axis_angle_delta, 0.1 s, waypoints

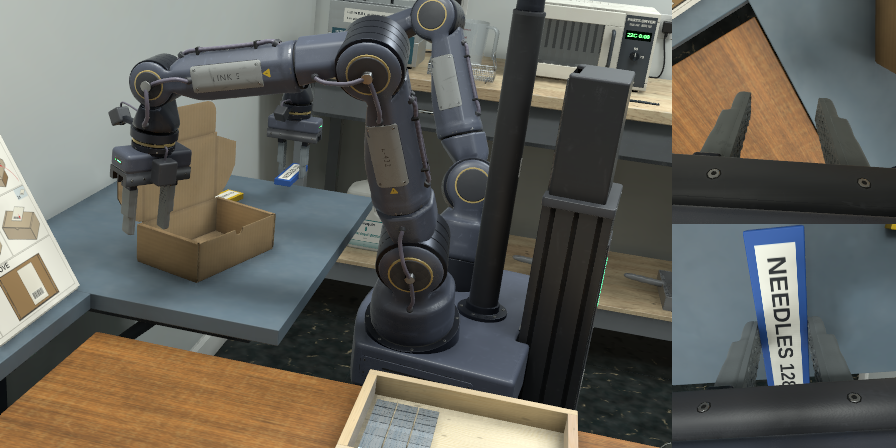R 467 -258 62, -1 0 -100, 99 12 -1, 35. L 441 369 136, 8 -1 -100, -44 -90 -2, 50. Base. Camera -247 1470 617, 31 -89 -34, -93 -36 9

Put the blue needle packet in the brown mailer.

right position: -2.6 3.6 4.6; rotation: 0.09 -0.40 -0.91 0.3; gripper: 3.2
left position: 0.0 0.1 -0.1; rotation: -0.18 0.65 0.74 0.8
base: 0.0 0.0 0.0
